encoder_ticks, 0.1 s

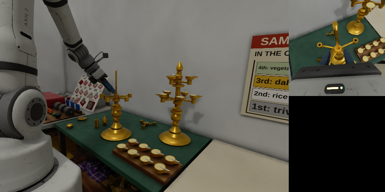R joints -36 5 131 -62 39 108, 481 152 243, 59 -26 -77, -41 -91 0, 42. Torso joints 449. Camera -26 -438 369, 78 59 -20, 61 -79 3
1639,2110,3535,1345,2495,3279,42,449

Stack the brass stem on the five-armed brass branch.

1598,2133,3499,1372,2531,3288,42,449
